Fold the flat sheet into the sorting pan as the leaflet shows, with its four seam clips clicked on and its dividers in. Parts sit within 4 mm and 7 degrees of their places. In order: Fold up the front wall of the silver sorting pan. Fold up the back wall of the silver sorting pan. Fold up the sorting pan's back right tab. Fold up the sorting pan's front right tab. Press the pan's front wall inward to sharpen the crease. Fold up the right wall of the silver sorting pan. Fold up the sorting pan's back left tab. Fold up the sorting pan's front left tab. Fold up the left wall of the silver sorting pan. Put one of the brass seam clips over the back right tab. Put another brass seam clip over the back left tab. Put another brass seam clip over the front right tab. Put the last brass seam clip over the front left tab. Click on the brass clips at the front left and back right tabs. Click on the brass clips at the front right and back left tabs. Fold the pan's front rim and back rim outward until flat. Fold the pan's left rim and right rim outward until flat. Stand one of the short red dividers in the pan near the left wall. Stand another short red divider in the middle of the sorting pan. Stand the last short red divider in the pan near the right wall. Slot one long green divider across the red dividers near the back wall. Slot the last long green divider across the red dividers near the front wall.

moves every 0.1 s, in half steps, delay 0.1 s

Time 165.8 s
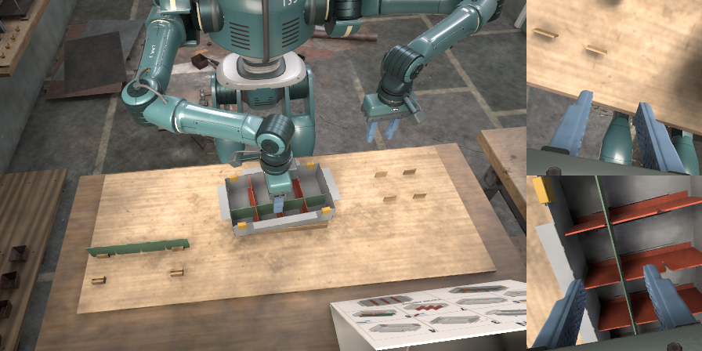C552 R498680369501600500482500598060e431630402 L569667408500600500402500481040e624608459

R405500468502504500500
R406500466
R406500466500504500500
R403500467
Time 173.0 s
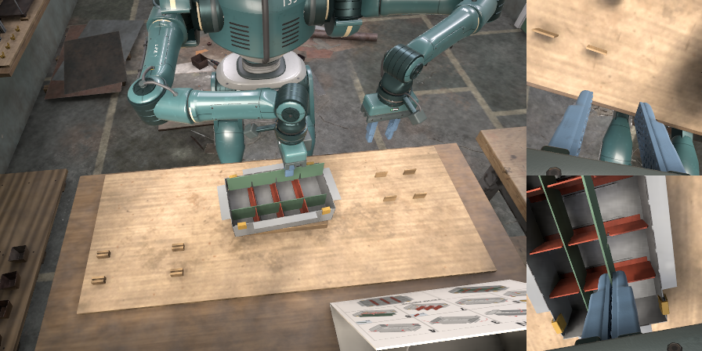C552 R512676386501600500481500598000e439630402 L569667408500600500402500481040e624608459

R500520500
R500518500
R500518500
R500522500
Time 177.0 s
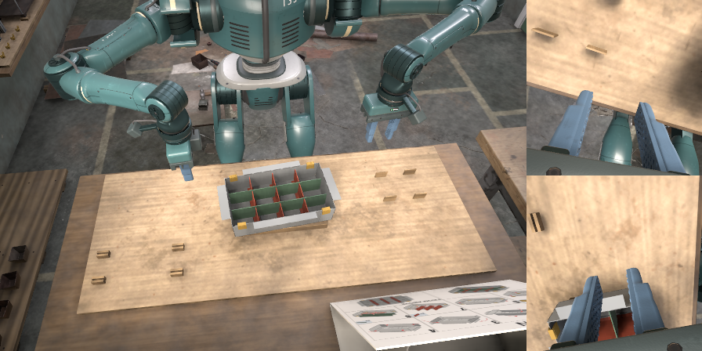C552 R452668382501600500481500598024e390626420 L569667409500600500402500481040e624608459

hold
hold
hold
hold
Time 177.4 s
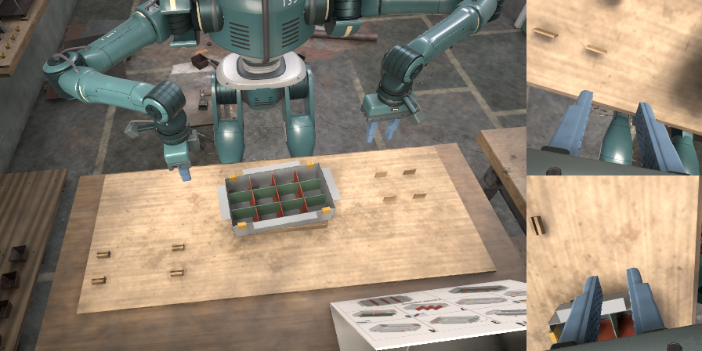C552 R452668382501600501481500598024e389626420 L569667409500600500402500481040e624608459

hold
hold
hold
hold
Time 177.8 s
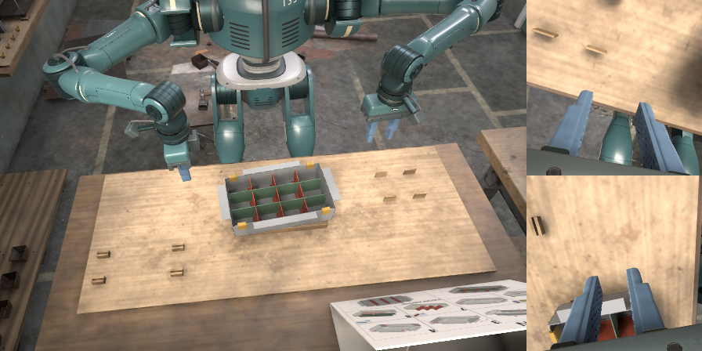C552 R452668382500600501481500598024e389626420 L569667409500600500402500481040e624608459

hold
hold
hold
hold
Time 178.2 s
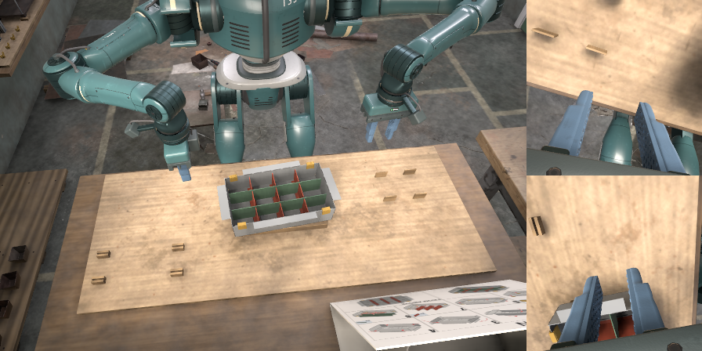C552 R452668382500600500481500598024e389626420 L569667409500600500402500481040e624608459

done
